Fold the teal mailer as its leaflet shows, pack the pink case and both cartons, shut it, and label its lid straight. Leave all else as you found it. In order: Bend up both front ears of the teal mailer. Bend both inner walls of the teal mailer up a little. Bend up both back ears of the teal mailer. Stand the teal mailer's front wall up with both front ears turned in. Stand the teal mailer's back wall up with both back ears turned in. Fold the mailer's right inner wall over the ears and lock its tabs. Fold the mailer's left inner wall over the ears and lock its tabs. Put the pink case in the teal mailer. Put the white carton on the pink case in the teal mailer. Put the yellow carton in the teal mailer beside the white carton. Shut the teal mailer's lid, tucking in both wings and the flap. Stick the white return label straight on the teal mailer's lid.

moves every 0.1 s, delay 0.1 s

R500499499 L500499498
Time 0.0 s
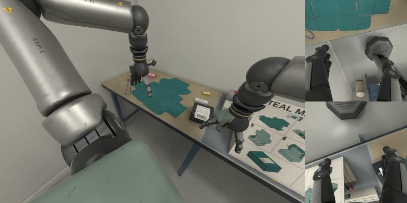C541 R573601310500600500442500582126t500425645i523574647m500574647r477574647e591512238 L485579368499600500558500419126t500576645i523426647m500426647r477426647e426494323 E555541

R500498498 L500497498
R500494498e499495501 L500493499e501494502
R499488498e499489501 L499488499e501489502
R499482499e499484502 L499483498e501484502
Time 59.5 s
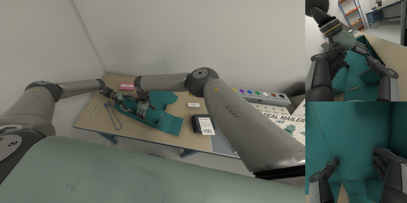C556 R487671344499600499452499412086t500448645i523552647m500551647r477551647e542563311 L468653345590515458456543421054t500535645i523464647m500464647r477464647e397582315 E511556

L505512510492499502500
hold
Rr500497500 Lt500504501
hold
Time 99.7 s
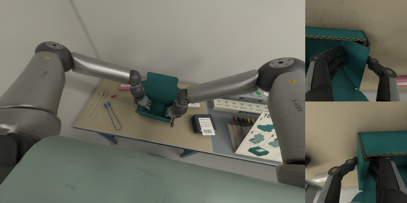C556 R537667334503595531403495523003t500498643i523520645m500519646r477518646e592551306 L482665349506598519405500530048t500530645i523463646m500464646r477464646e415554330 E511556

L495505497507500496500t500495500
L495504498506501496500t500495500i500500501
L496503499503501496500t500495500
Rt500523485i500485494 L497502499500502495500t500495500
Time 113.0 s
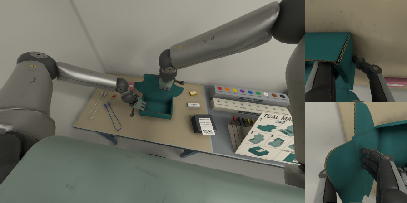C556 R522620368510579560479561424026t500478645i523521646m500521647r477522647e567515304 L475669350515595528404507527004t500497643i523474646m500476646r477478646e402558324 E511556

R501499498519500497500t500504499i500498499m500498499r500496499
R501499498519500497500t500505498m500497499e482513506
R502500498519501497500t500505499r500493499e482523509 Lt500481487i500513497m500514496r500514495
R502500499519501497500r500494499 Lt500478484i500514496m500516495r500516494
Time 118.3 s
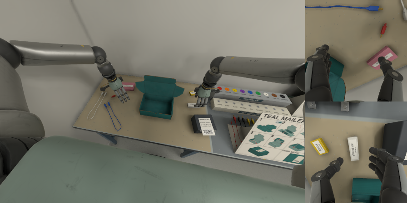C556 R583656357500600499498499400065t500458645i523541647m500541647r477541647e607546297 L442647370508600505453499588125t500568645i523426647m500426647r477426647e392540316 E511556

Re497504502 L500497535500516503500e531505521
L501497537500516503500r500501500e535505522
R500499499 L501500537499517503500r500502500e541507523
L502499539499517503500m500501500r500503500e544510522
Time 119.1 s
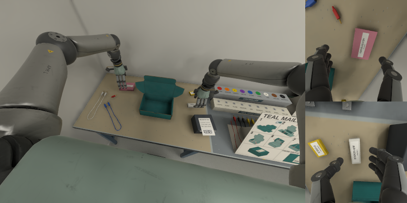C556 R583657357500600500498500400065t500458645i523541647m500541647r477541647e607546297 L442649403501600499501501600123t500569645i523426647m500429647r477430647e429549333 E511556

L500530513501506501500i500502500m500502500e546542502
L499517504i500503500m500503500e527525500
Li500503499m500502499e510509499
Li500503499
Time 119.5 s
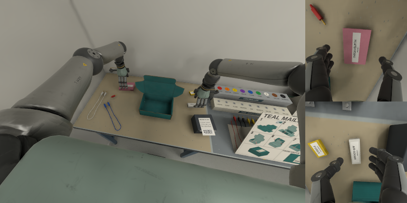C556 R582657357500600500498500400065t500458645i523541647m500541647r477541647e607546297 L442657407501600499506501600119t500569645i523429647m500432647r477432647e440560333 E511556

hold
Li500502500
hold
R499499499 L499499495
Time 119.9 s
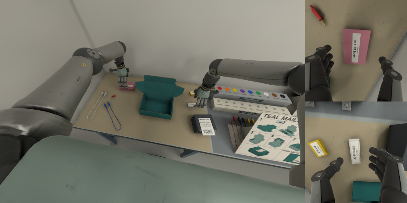C556 R583657357500600500498500400065t500458645i523541647m500541647r477541647e607546297 L442657407500600500506500600119t500569646i523432646m500432646r477432647e440560334 E511556

R498499499 L498499495
hold
R500499499
hold
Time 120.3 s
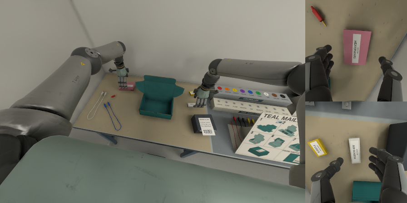C556 R582657357500600500498500400065t500458645i523541647m500541647r477541647e607546297 L441657407500600500506500600119t500569646i523432647m500432646r477432647e439559334 E511556

R500501499t500501500i500499500m500499500r500499500 L500500496i500501500m500502500
R500516500t500505500i500495500m500496500r500496500 L498517497t500497499i500505500m500505500r500503499
R499535500t500508500i500492500m500492500r500492500 L495538498500499500500t500493499i500508500m500508500r500507499
R499535500t500511500i500489500m500489500r500489500 L497537498t500490499i500510500m500510500r500510499
R500521500t500512500i500488500m500488500r500488500 L500521498t500490500i500511500m500511500r500510500
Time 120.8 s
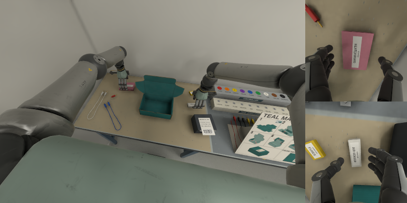C556 R582667357500600499498499400056t500462645i523536647m500536647r477536647e604554300 L440668407500600499505501600109t500565645i523438647m500438646r477437647e445572332 E511556

R500507499t500512500i500488500m500488500r500488500 L500507497t500492500i500511500m500512500r500511500
R499501497t500512500i500488500m500488500r500488500 Lt500494500i500511500m500512500r500511500
Rt500512500i500489500m500488500r500488500 Lt500494500i500512500m500512500r500512500
Rt500503499i500498499m500498499r500498499 L499498496t500493500i500510500m500506500r500511500
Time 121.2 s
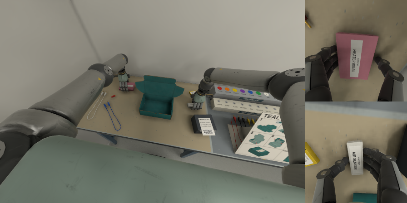C556 R582670358500600500498500400031t500474645i523523647m500523647r477523647e604556300 L440672407500600499505500600087t500556645i523451647m500451646r477450646e446574331 E511556

Rt500505498i500499499m500499499r500499499 Lt500492500i500505500m500505500r500506500
Rt500509496i500497498m500498498r500498498 Lt500502500i500499500m500501500r500500501
Lt500498500i500501500m500503500r500501500
Rt500509498i500494499m500495499r500494499 Lt500495501i500503500m500505500r500503500
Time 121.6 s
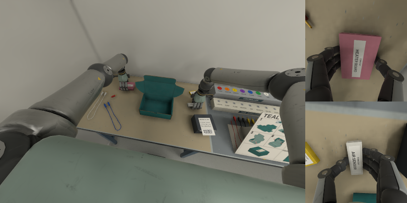C556 R582670358500600500498500400030t500475645i523523647m500523647r477523647e603556299 L440672407500600500505500600082t500555645i523455647m500455646r477455647e445574331 E511556

Rt500508498m500494499 Lt500492501i500504500r500505500
Lt500490501i500508500m500508500r500508500
Lt500489500m500509500
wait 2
Lm500507500
hold
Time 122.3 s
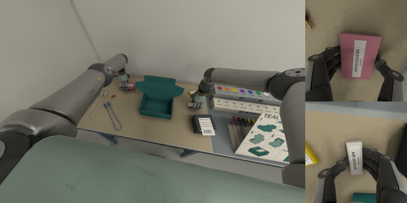C556 R582670358500600500498500400029t500475645i523522647m500522647r477522647e603556300 L440672407500600499505501600079t500554645i523457647m500457647r477457647e445574331 E511556

L500498496
hold
hold
R500489499 L500486497
R500476499500501500500 L500473496501500500500
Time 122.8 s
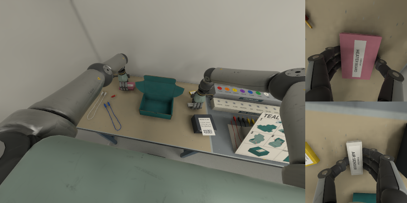C556 R582670357500600500498500400029t500475645i523522647m500522647r477522647e604554299 L440672407500600499505501600079t500554645i523457647m500457647r477457647e445572331 E511556

R500462497500503500500 L499459493501499500500e482467507
R498455494500505500500 L499453487
R496464491500508500500 L500460477500501500500
R495476489500511500500 L500471469
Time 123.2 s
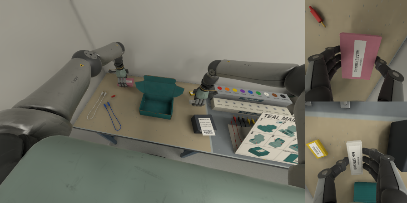C556 R581654356500600500492500400029t500475645i523522647m500522647r477522647e609545296 L440655404500600501505499600079t500554645i523457647m500457647r477457647e427555332 E511556

R495484488500513500500 L500480465500502500500
R495488488501514501500 L502488459501502499500
R496491486501515501500 L503495452501502499500
R494493484501517501500 L504497447501502499500
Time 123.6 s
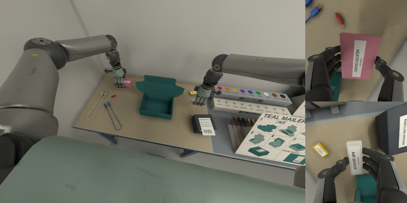C556 R579647351499600501472501404029t500475645i523522647m500522647r477522647e614543292 L440648388500600503507497600079t500554645i523457647m500457647r477457647e404549324 E511556

R493495483501518500500 L505497444501502500500
R493497483500518500500e505500496 L512498447501503500500
R493498484500517501500e506500495 L523499451500503499500
R494498485501517501500e507501494 L536499462500502499500
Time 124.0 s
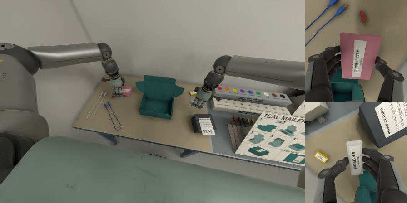C556 R576646345499600502447502415029t500475645i523522647m500522647r477522647e618543289 L445647366501600505511495599079t500554645i523457647m500457647r477457647e392549317 E511556

R494499484501518501500 L545499473501502500500
R494499483501518501500 L552498481501502500500
R495499484500517501500 L554499487500502500500
R496498489500511500500 L555498490500502500500e543500523
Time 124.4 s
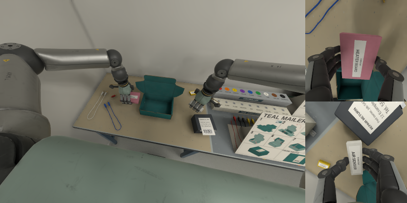C556 R573645338499600504427502432029t500475645i523522647m500522647r477522647e621544286 L464646355501600507514493599079t500554645i523457647m500457647r477457647e403550324 E511556

R498499495500504500500 L553499490501502499500e544496519
L553499491501502499500e545497517
L552499491501502500500e547501515
L553500490e550502512
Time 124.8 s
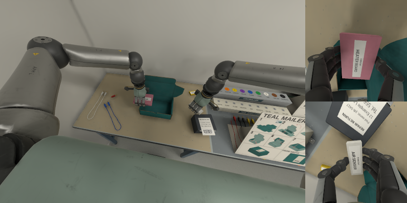C556 R572645337499600504422502437029t500475645i523522647m500522647r477522647e621545286 L488647352502600508517492598079t500554645i523457647m500457647r477457647e423549332 E511556

L549505490501501500500e551496508
L535519493499501500500e541503505
L518533497498501500500
L506542499497500499500
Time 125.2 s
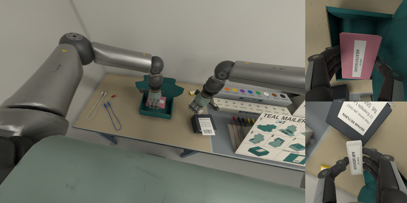C556 R572645337498600504422502437029t500475645i523522647m500522647r477522647e620545286 L506653349501600507518493598079t500554645i523457647m500457647r477457647e440552335 E511556

L499543500497500499500e508534498
L497532501498500500500
L499520499499500500500
L500509499
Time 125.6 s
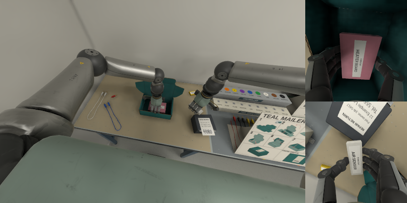C556 R572646336499600504422502437029t500475645i523522647m500522647r477522647e621545286 L507670349501600503518497598079t500554645i523457647m500457647r477457647e443563333 E511556

hold
hold
hold
hold
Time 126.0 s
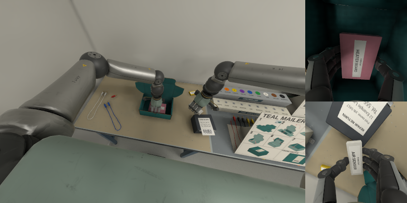C556 R572646337499600504422502437029t500475645i523522647m500522647r477522647e621545286 L507671349501600503518497598079t500554645i523457647m500457647r477457647e443564333 E511556

hold
R499499499 L499499500
R498499499 L498499501
hold
hold
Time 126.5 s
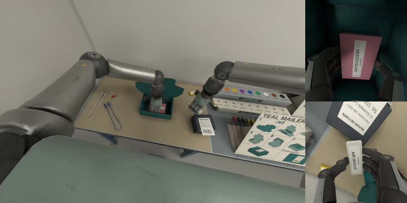C556 R572646337499600504422502437029t500475645i523522647m500522647r477522647e621545286 L507671350501600503518497598079t500554645i523457647m500457647r477457647e443564333 E511556

hold
R485499502501505500500 L500500499t500494501i500503500m500504500r500503500
R471499505501510500500 Lt500499500i500500501m500500501r500500501
R466498507501511500500 Lt500501500i500499500m500499500r500499500
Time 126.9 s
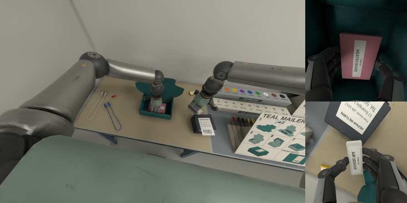C556 R568646338499600505419502441029t500475645i523522647m500522647r477522647e617546290 L507671350501600503518497598080t500555645i523457647m500457647r477457647e443564334 E511556

R466499507501511500500 L498497499t500501500
R466499506500511500500 L498488499501500500500t500501500i500499500m500499500r500499500
R466499506500511500500 L499476498502500500500t500501500i500499500m500499500r500499500
R467499506501511500500 L500465498503500500500t500505500i500495500m500495500r500495500
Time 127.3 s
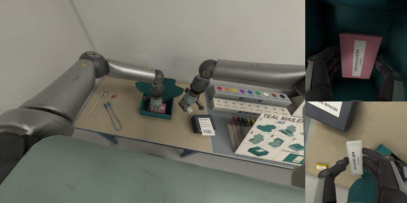C556 R553646341499600506410502456029t500475645i523522647m500522647r477522647e607548297 L507668350501600504518496598083t500556645i523455647m500455647r477455647e442561334 E511556

R467499506501511501500 L499459498503500499500t500506500i500490500m500490500r500490500
R467498507501511501500 L494457498502499499500t500503500
R467499506501510500500e471499515 L488460498501496499500t500499500
R466499506501511500500e467493515 L475467500499491498500t500497500m500497499r500497499e471479496
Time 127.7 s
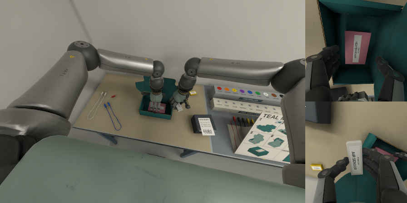C556 R539646344500600506404501472029t500475645i523522647m500522647r477522647e595549304 L505651349502600508517492598096t500560645i523447647m500447647r477447647e435551334 E511556

R467499507501511500500e467493513 L461475500497487497500e461475493
R467498507501511501500e469499511 L454478499495485497500e455480489
R468498506501511501500e469502509 L453479499494484497500e453489486
R468500506501511500500e466498508 L453482499494484497500e455489483
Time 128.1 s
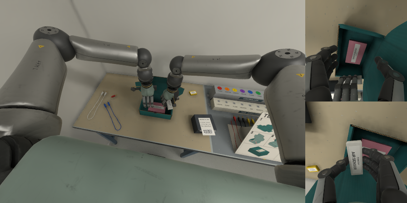C556 R525645347500600507401501489029t500475645i523522647m500522647r477522647e582547309 L489639349505600504496496600095t500557645i523446647m500445647r477445646e415542329 E511556

R468499506501510500500e464496507 L453481500495485497500e458485480
R468498506501510501500e466501506 L453480499495485497500e459489477
R469499506501511501500 L454480499495484497500e460495475
R470502506501511501500 L454481499495484497500e461499473
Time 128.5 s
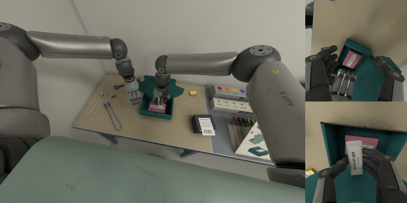C556 R510645351501600508400501505029t500475645i523522647m500522647r477522647e567547312 L468631349510599498472505596095t500557645i523446647m500445646r477445646e395537318 E511556

R472506506501510501500 L454481499494484498500e466495473
R480514504500507500500 L454480499494484498500e471493473
R490522501498504500500 L457482499495485498500e474497474
R497526500498501501500 L475489499497491498500e485499484
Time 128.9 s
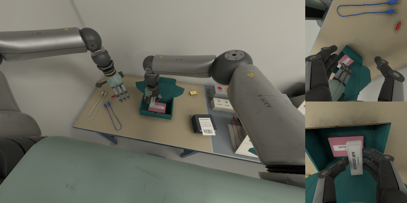C556 R500650353502600507402501518029t500475645i523522647m500522647r477522647e556553312 L448623349516598493450515585095t500557645i523445647m500445646r477445646e381535305 E511556

R500526499498500501500 L493496499
R502522499498500501500
R502517499
R501512499499500501500 L501499498
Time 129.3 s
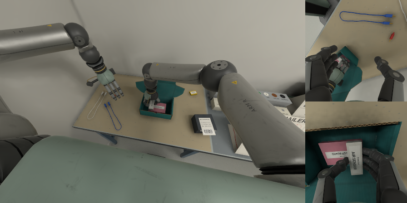C556 R499661354501600503402500519029t500475645i523522647m500522647r477522647e553559311 L443621349518598492446517582095t500557645i523445647m500445646r477445646e380535304 E511556

R500509498
hold
hold
R501499499
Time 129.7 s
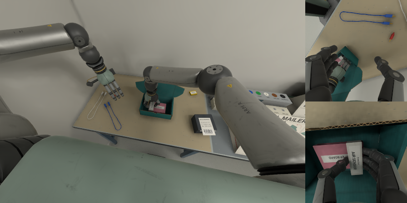C556 R499664354500600503402500519029t500475645i523522647m500522647r477522647e552561311 L443621349518598492446517583095t500557645i523445647m500445646r477445646e380535304 E511556

hold
hold
hold
R502499498
R503499498 L502499498
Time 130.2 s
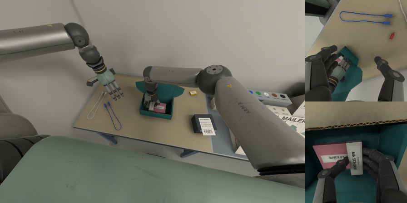C556 R499664354500600503402500519029t500475645i523522647m500522647r477522647e552561311 L443621349518598492446517583095t500557645i523445647m500445646r477445646e380535304 E511556

hold
hold
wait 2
Rt500504499i500497499m500498499r500497499
R501499498t500499500i500499500m500499500r500499500
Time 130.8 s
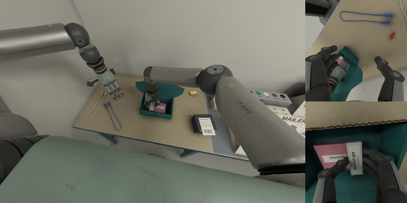C556 R500664354500600503402500519029t500475645i523522647m500522647r477522647e553561311 L444621349518598492446517583095t500557645i523445647m500445646r477445646e380535304 E511556

Ri500501500m500501500r500501500
Rm500501500
Rt500500499i500502500m500502500r500502500
Rt500499500i500502500m500502500r500502500
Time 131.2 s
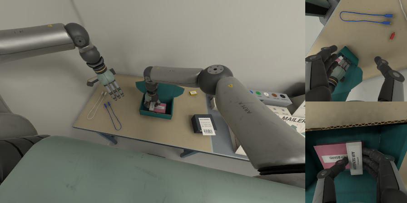C556 R500664353500600503402500519033t500473645i523523647m500523647r477523647e553561311 L444621349518598492446517583095t500557645i523445647m500445646r477445646e380535304 E511556

Rt500495500i500505500m500505500r500505500
Rt500492500i500509500m500508500r500509500
Rt500489500i500511499m500511499r500511499
Rt500488500i500512499m500512499r500512499
